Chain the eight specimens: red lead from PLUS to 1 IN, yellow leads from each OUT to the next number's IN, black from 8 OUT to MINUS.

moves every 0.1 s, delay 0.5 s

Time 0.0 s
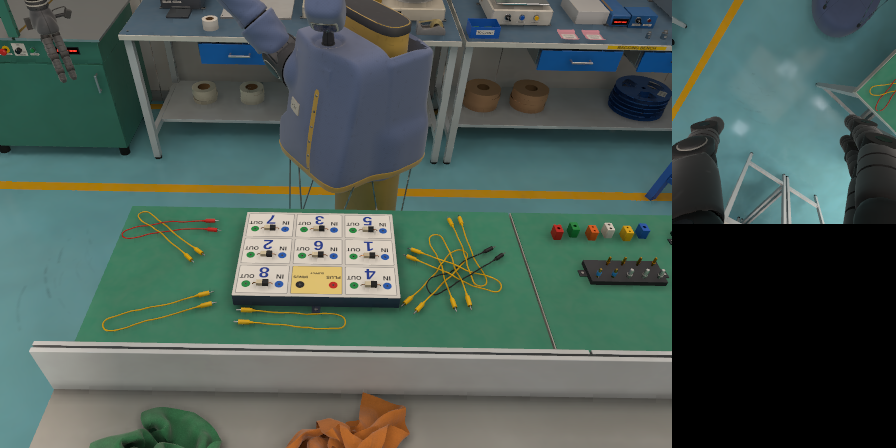C543 R286706650501600500559500419152t500408677i515590678m485590678e370617724

R502498500
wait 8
R503499499t500501500i500499500m500499500
R510499494t500509500i500491500m500491500
R515498490t500512500i500488500m500488500
R512497492t500511499i500489499m500489499
Rt500508499i500490499m500490499
Rt500507500i500489500m500489500
Rt500506500i500488500m500488500
Rt500506500i500488500m500488500
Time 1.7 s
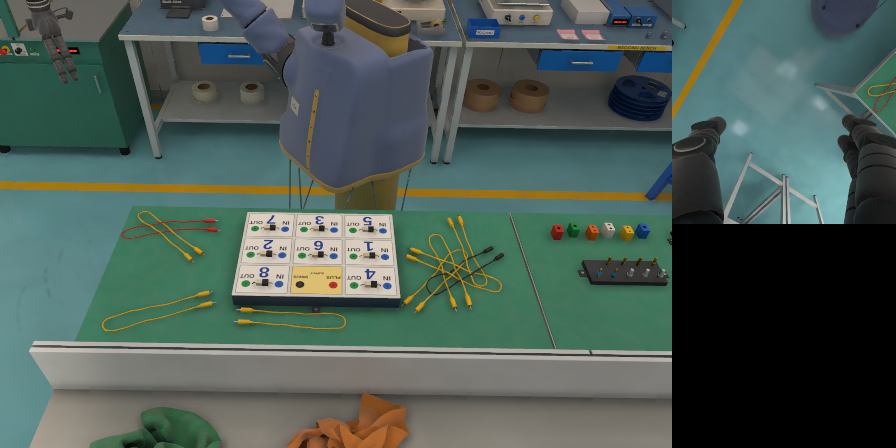C543 R288706648501600500559500419148t500414677i515584679m485584679e371617724

Rt500507500i500488500m500488500
Rt500508500i500488500m500488500
R503497499t500508500i500488500m500488500
R503497499t500509500i500488498m500488498
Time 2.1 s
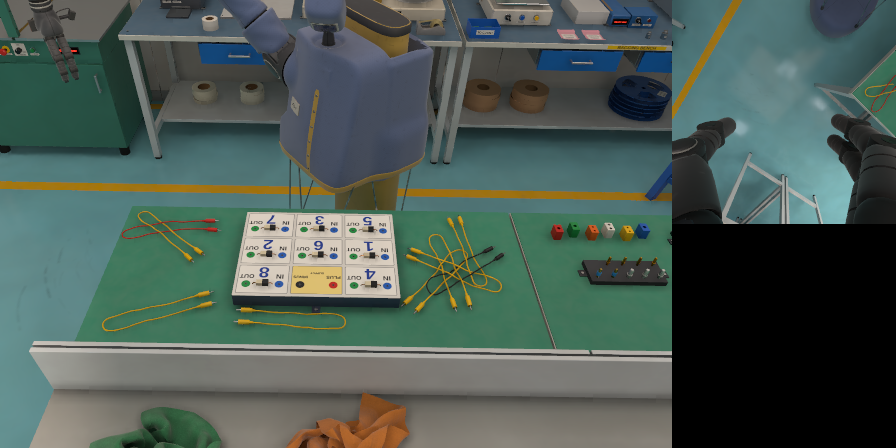C543 R290706647501600501559500419122t500425677i515570678m485570678e371617724

Rt500509500i500488492m500488492
R502498500t500510500i500488487m500488487
Rt500510500i500488485m500488485
Rt500510498i500489490m500489490
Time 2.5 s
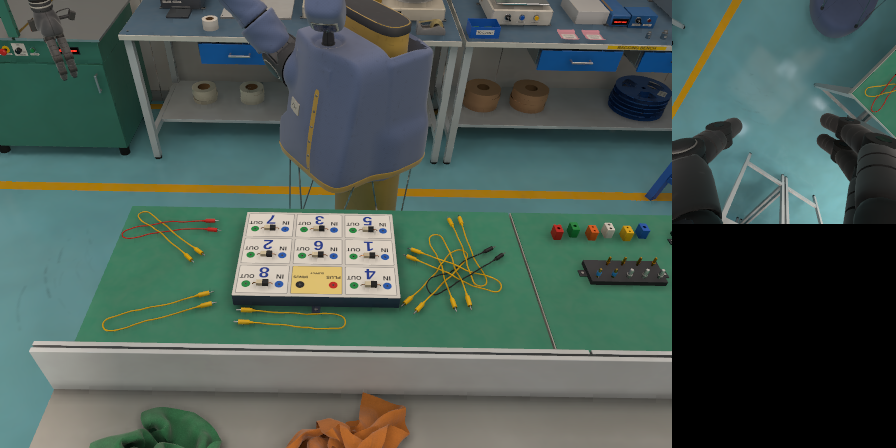C543 R290706647501600500559500419099t500434677i515555678m485555678e371617724

Rt500512490i500489495m500489495
Rt500512485i500491498m500491498
Rt500511485
Rt500510491i500494500m500494500
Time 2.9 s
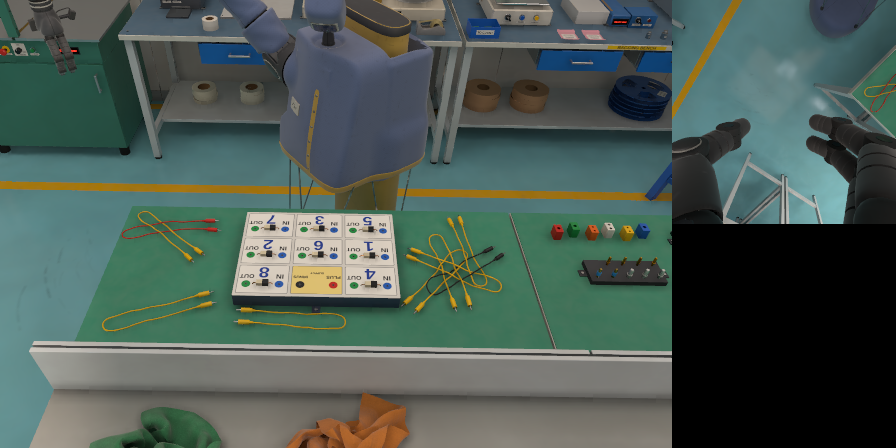C543 R290705647501600500559500419071t500445677i515539668m485539668e371616724

Rt500508496i500496500m500496500
R502495500t500507499e497499499
R502488500t500505500e497492499
R502480499t500507500e497485499
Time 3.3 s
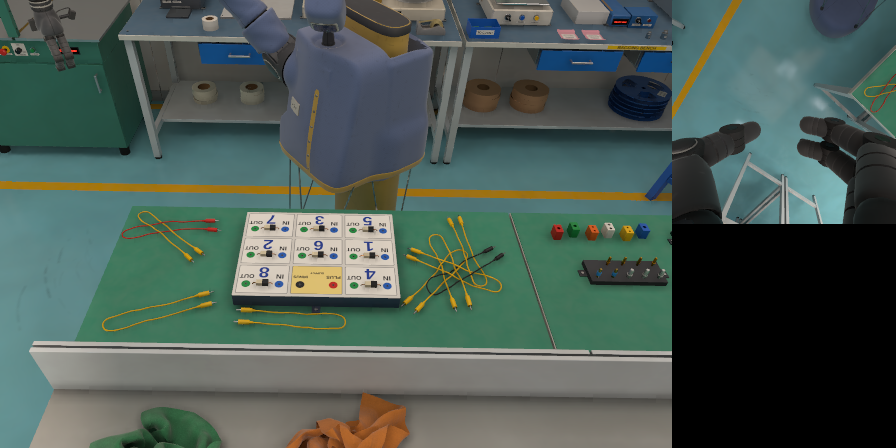C543 R290705647501600500559500419040t500463663i515526660m485526660e371616724

R502476499t500503499i500499499m500499499e497481498
R502477500t500501500i500499500m500499500e497481498
R502482500t500501500e496484500
R502491500t500503499i500497499m500497499
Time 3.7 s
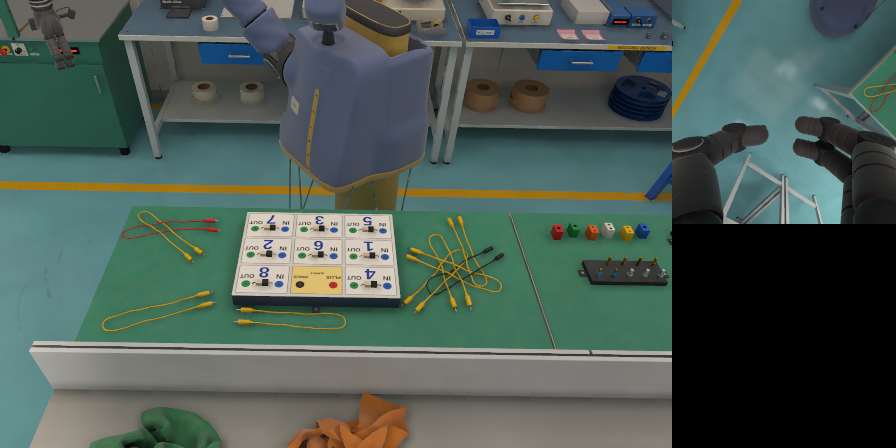C543 R290704647501600500559500419028t500471659i515522660m485522660e371616724

Rt500502500i500501500m500501500
Ri500501500m500501500
hold
hold
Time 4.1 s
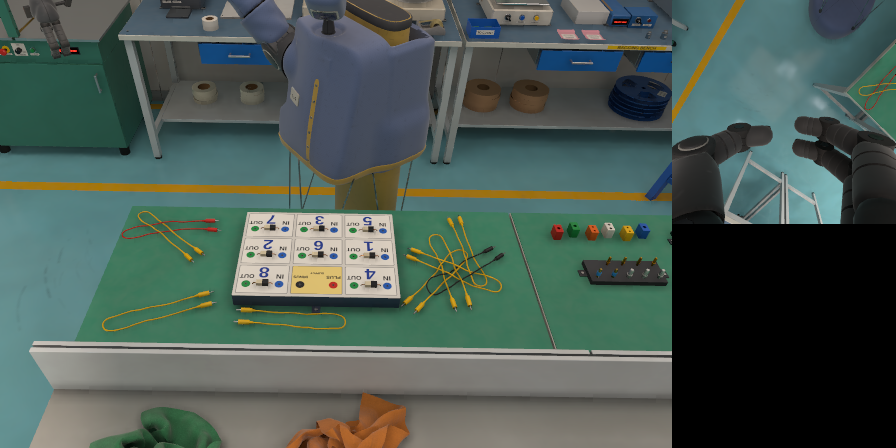C543 R290694647501600500559500419024t500475658i515521660m485521660e372607724

hold
B499501502
B498502507
B496503514
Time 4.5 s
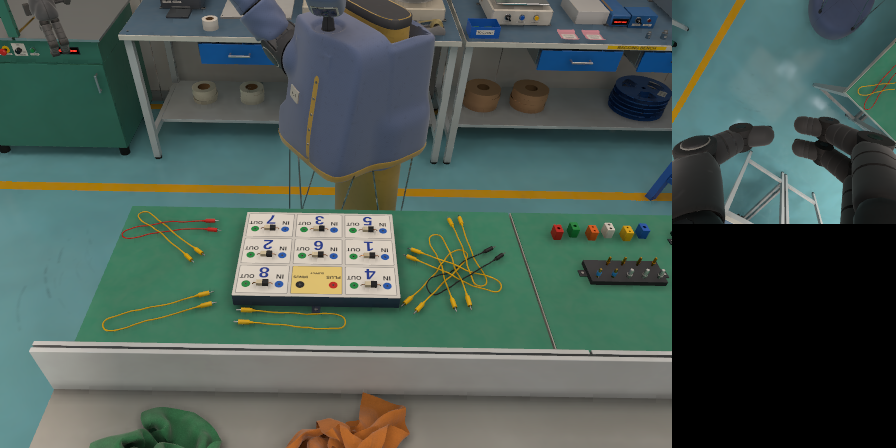C543 R290694647501600500559500419022t500477658i515521660m485521660e371605724

B493504520
B491505526
B489507532
B487509537
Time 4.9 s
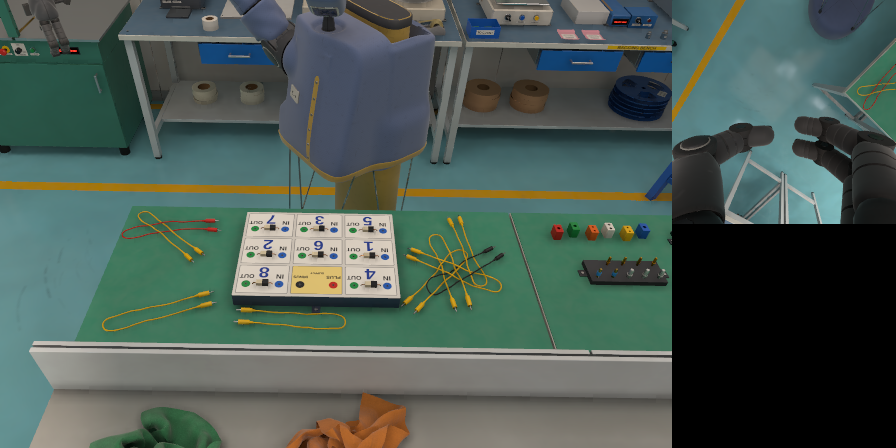C543 R291694646501600500559500419022t500477658i515521660m485521660e372605724

B485509543
B484510548
B482512553
B480513558
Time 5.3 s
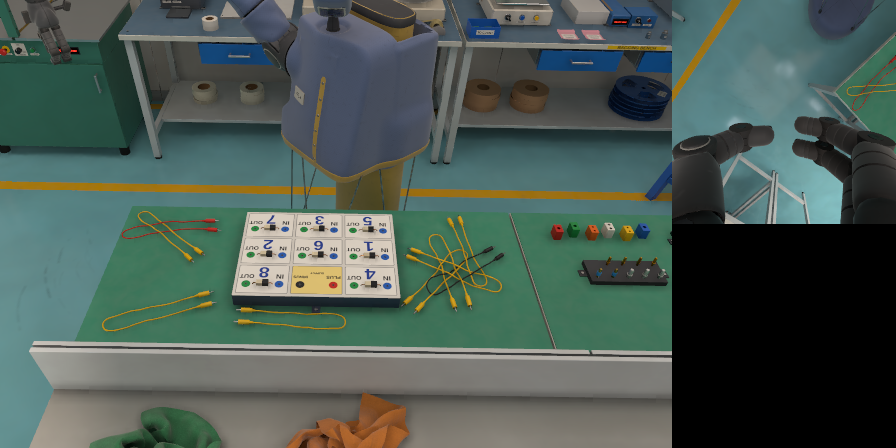C543 R296694631501600500565500424022t500477658i515521660m485521660e371605716

B479513562
B477514567
B476514570
B475515573
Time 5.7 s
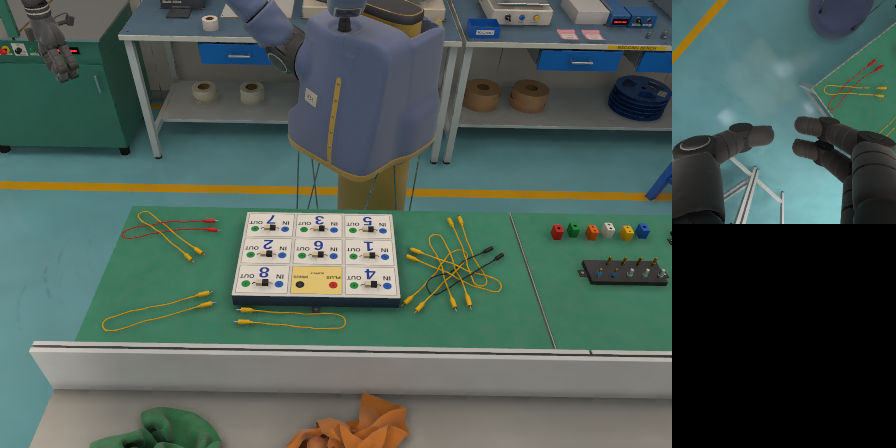C543 R311694602501600501575500433022t500477658i515521660m485521660e373605698

B474516576
B472516579
B472516581
B471517582
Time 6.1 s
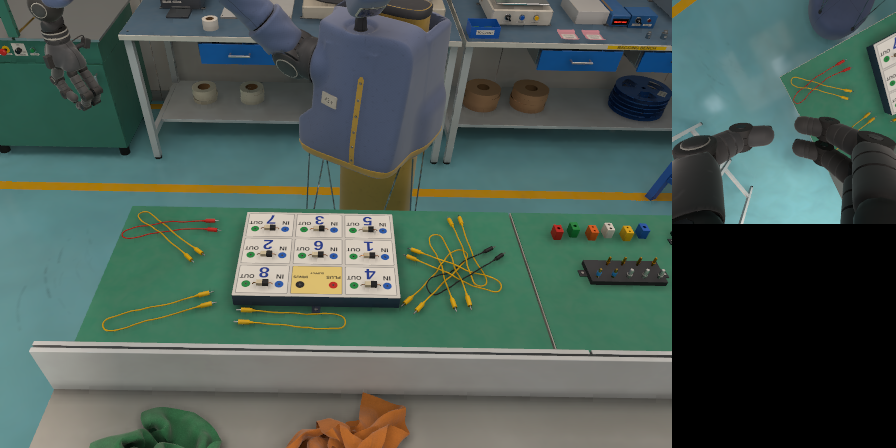C543 R338694565501600501586500449022t500477658i515521660m485521660e380605672

R501498501 B471517583
B471517583
B471517584
B472517583
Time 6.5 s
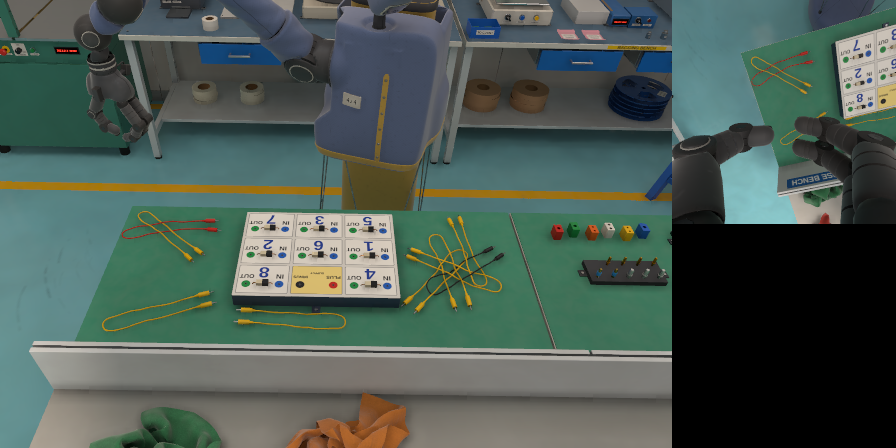C543 R379694529500600501596500471022t500477658i515521660m485521660e395605644

B471517583
B471517581
B473516579
B473516578
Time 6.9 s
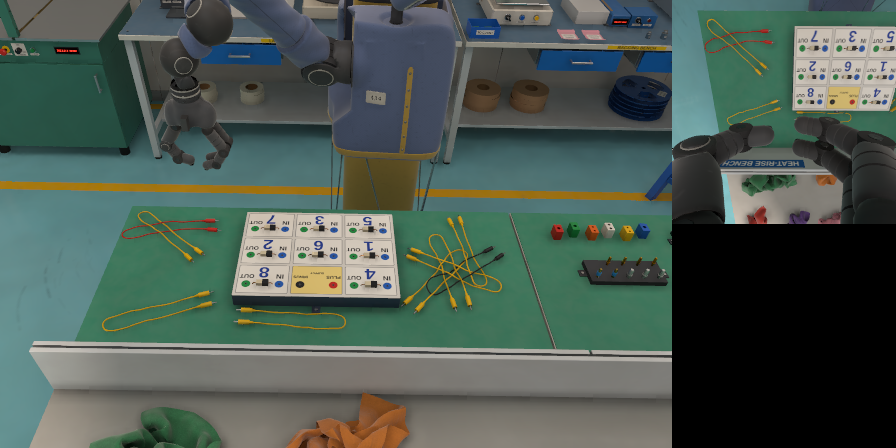C543 R432694502500600501600500497022t500477658i515521660m485521660e418605617

B474515574
B475515571
B477514568
B478514565
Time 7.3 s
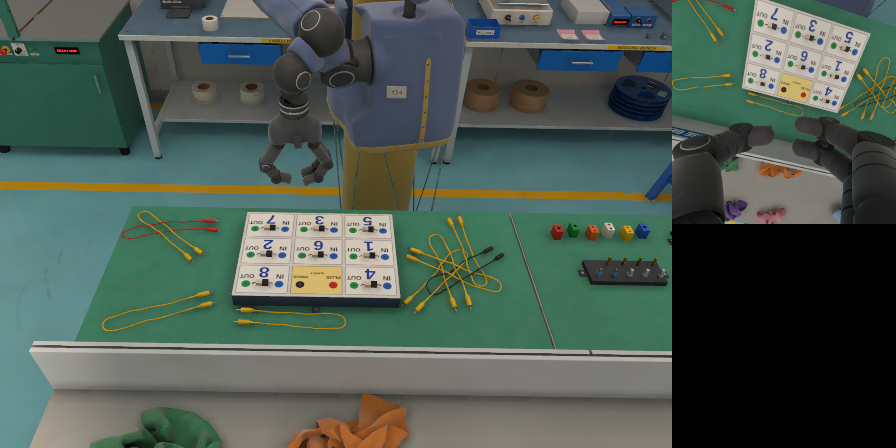C543 R497693489500600501597500525022t500477658i515521660m485521660e455605593

B479513561
B481512555
B483511550
B484510546
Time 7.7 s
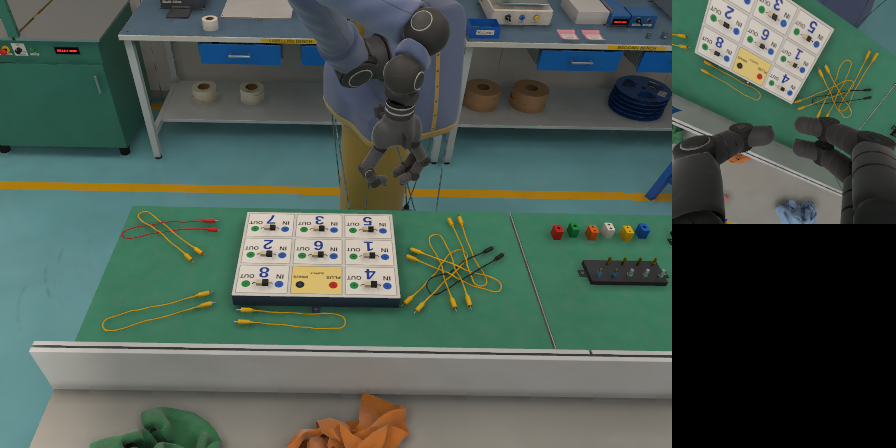C543 R542694491499600501590500543022t500477658i515521660m485521660e477605586

B486508540
B488507534
B490506529
B493505523
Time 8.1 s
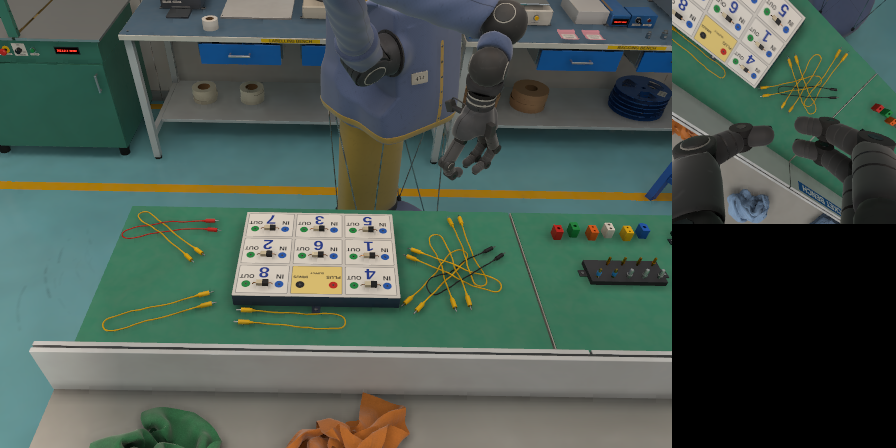C543 R583693501499600501581500559022t500477658i515521660m485521660e503605582

B495504516
B496502510
hold
hold
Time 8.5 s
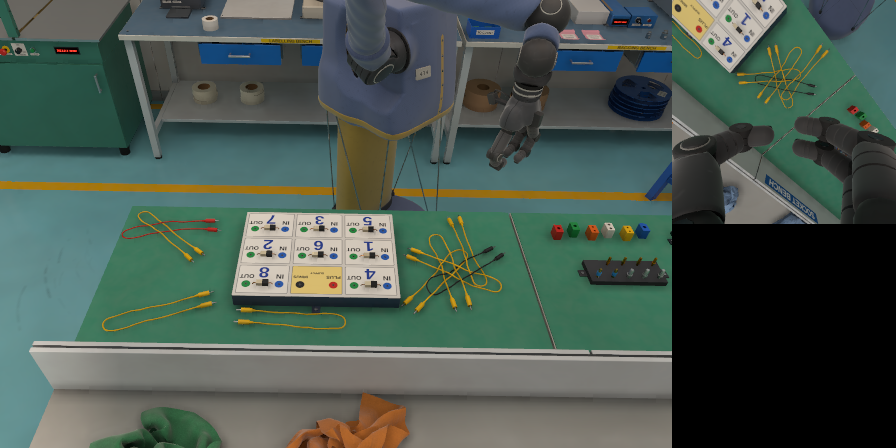C543 R608694511499600501573500568022t500477658i515521660m485521660e521605582

hold
hold
hold
hold
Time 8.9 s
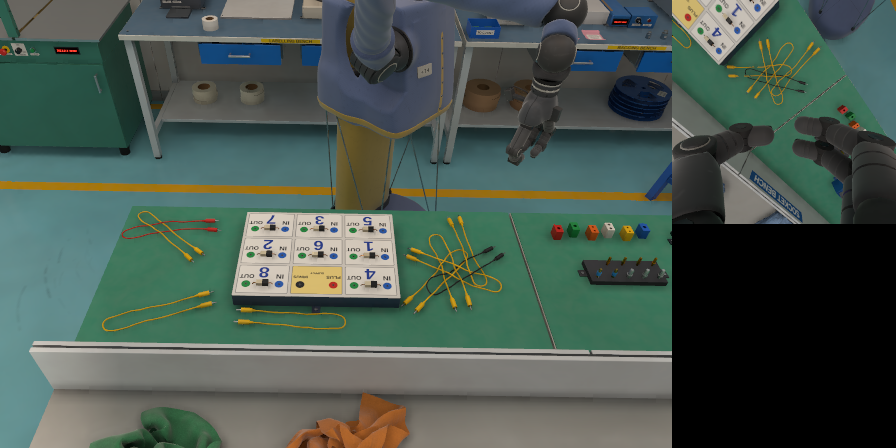C543 R618694516499600501570500571022t500477658i515521660m485521660e528605583

R500498502
hold
hold
hold
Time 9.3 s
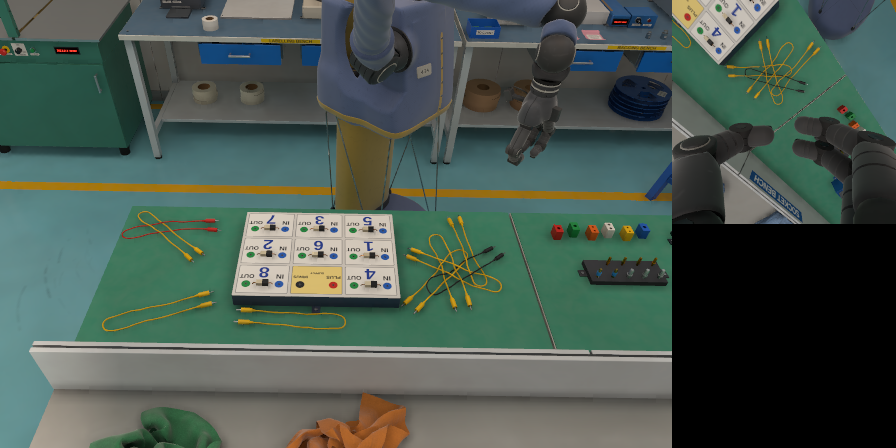C543 R618694516499600501570500571022t500477658i515521660m485521660e528605583

R499498502
R497497501
R494497499499501500500
R492497498
R489496497499501501500
R487495496498501501500e496497504
R485494496498501501500e494496505
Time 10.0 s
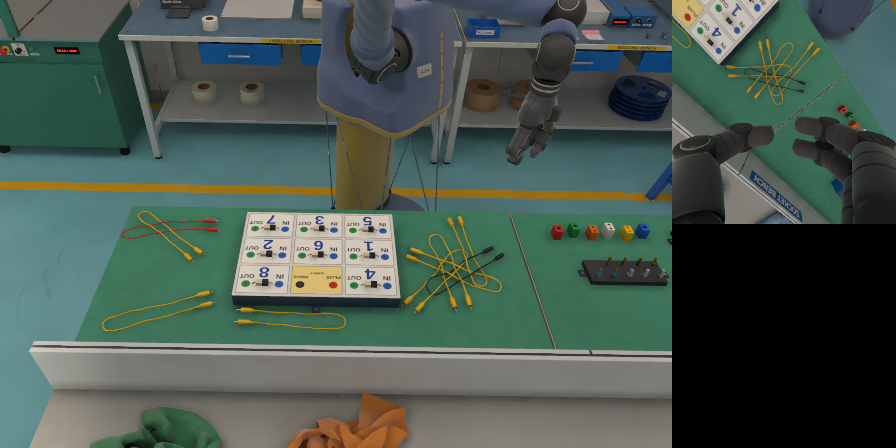C543 R617693516499600501570500571022t500477658i515521660m485521660e528605583

R482493496498501500500e492497505
R479494494498502500500e491497505
R476493493497502501500e490497506
R474493494497502501500e489497506
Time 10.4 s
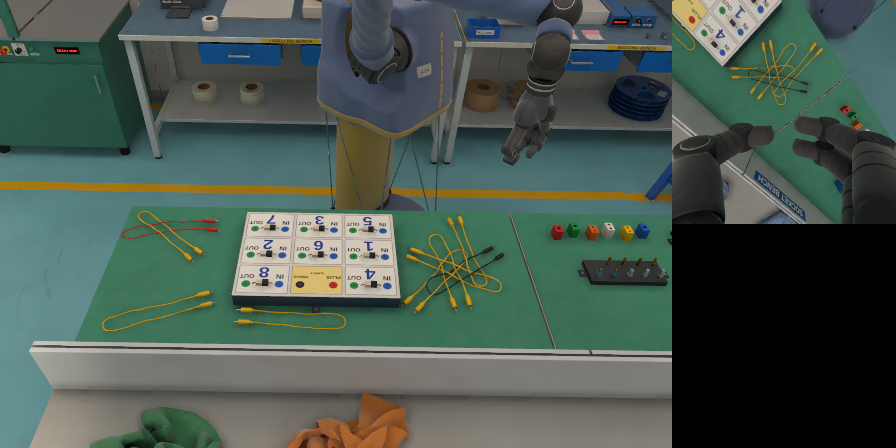C543 R614693514499600500571501570022t500477658i515521660m485521660e526604584

R472493494498502501500e488497507
R469492493497503501500e487496507
R467492493497503501500e486496508
R464493493497503501500e485496509
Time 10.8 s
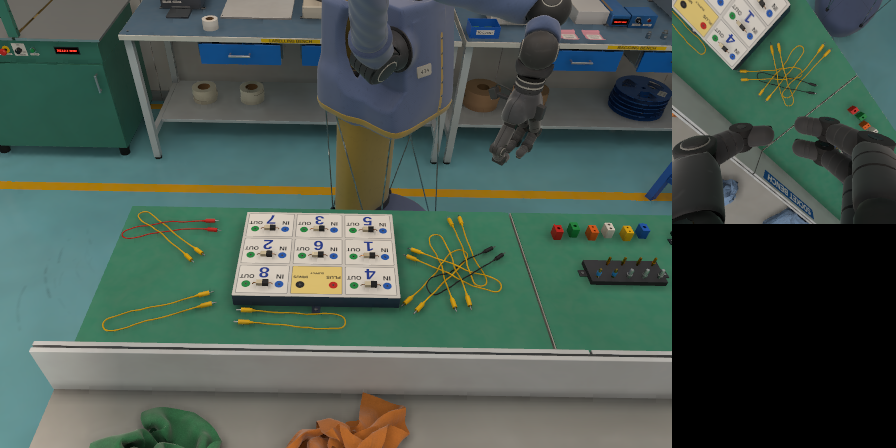C543 R606691511499600497572503569022t500477658i515521660m485521660e521602587

R462493493497503501500e484496510
R460492494497503502500e482497510
R458493495497503502500e481498511
R455494495497504501500e480498512
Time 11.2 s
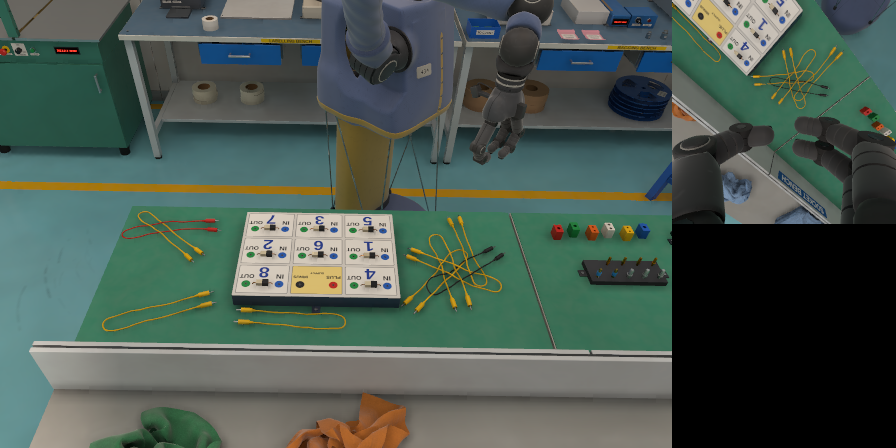C543 R593688507497600493575507566022t500477658i515521660m485521660e514600592

R453494496497504501500e479498513
R452495497498504501500e479499513
R451497499498504501500e478500513
R449499500498504501500e476501514
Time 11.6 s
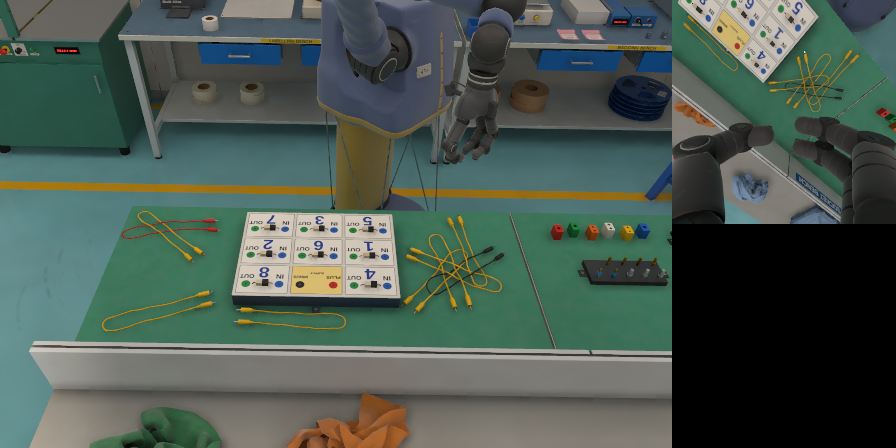C543 R576686503496599489578510562022t500477658i515521660m485521660e505598597

R448500501498504501500e476502515
R446502503498504501500e475503515
R446504505499505500500e475504515
R446505506499505500500e474505515
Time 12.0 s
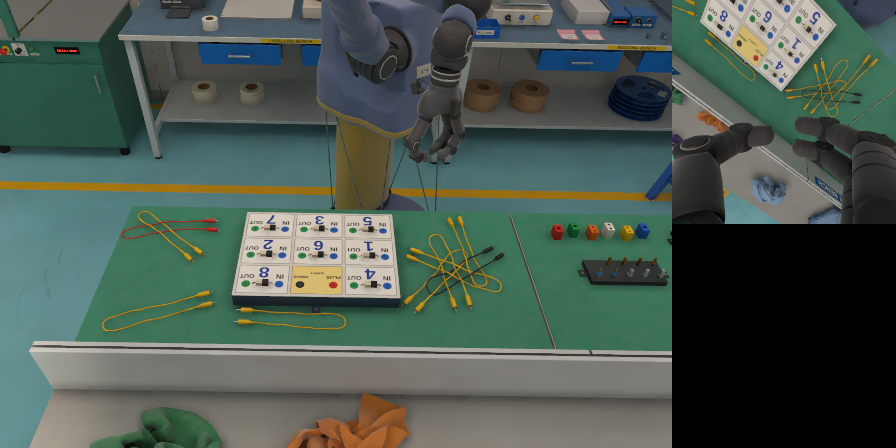C543 R553684500494599486581513557022t500477658i515521660m485521660e492596607

R446507507499504500500e474506515
R447510509499504500500e474507515
R447512512500504500500e474508515
R449513513500504500500e474509515
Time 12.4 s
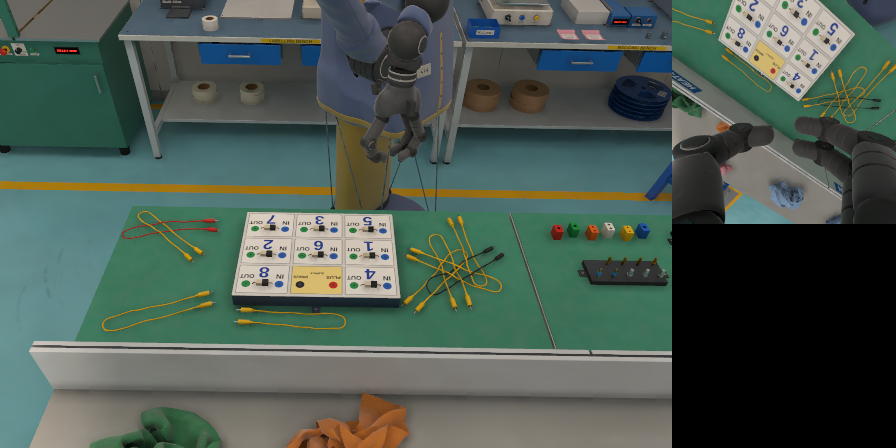C543 R532685500493598484584514552022t500477658i515521660m485521660e483597613

R450514514500504499500e474511515
R452516516500503499500e474512515
R454517517500503499500e475512515
R457517518e477512515
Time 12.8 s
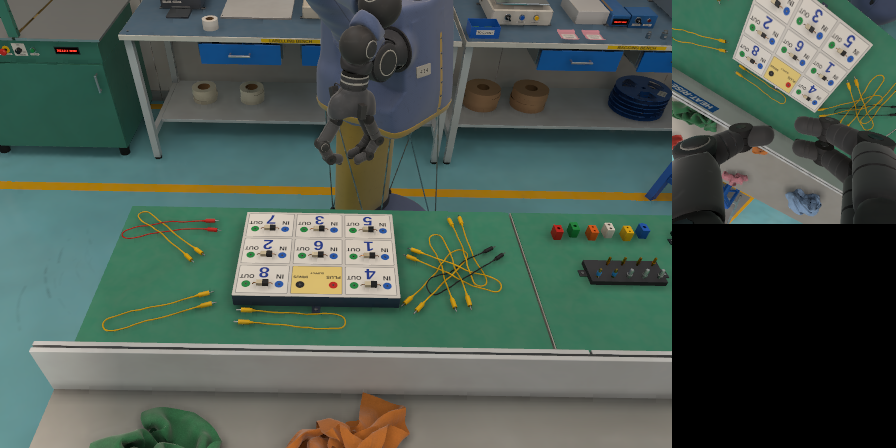C543 R505690503494598483588513545022t500477658i515521660m485521660e467600624

R459517519500502500500e477513515
R461517519500502499500e477514515
R464518520500501499500
R466519520500501499500
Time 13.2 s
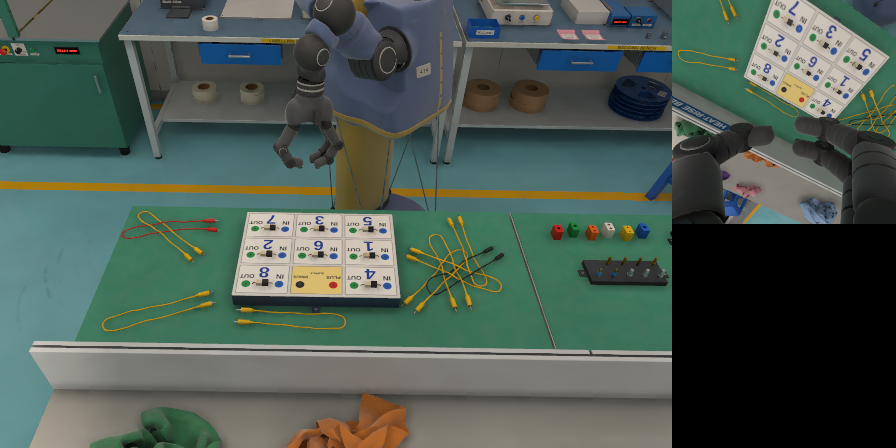C543 R485696508495599484590512541022t500477658i515521660m485521660e457603631

R468519520501501499500
R471520520501500499500
R474520520500500499500
R475520520500500498500
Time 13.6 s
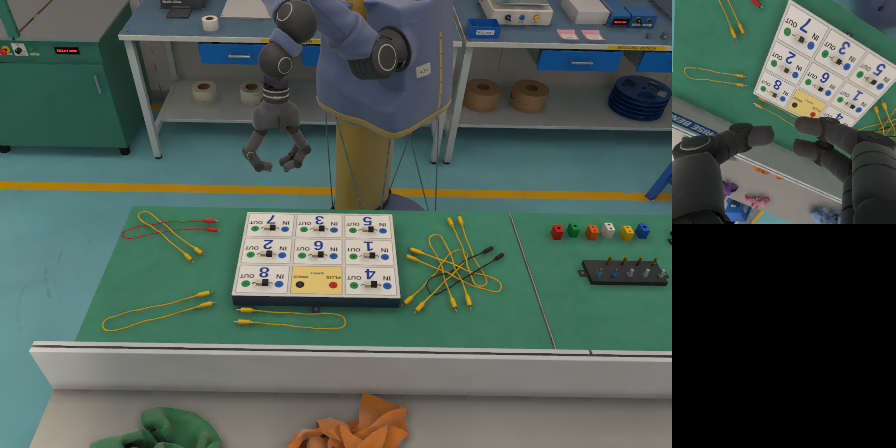C543 R467704515496599484592510539022t500477658i515521660m485521660e446609640

R477521520e481519511
R480522519501500499500
R482523518501500498500
R484522517501500498500
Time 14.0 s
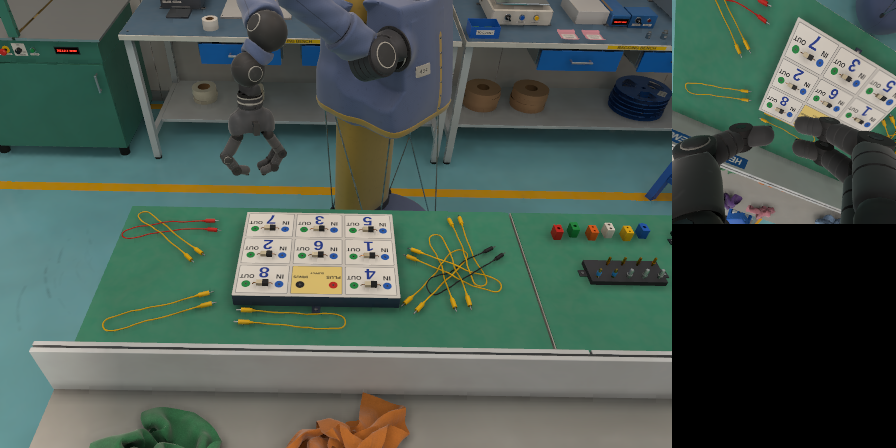C543 R452714524499599485592507538022t500477658i515521660m485521660e437614648

R487521517501500498500e485519509
R489520516500500498500e485520508
R490520515500500498500e487517507
R491519515501499499500e488515505
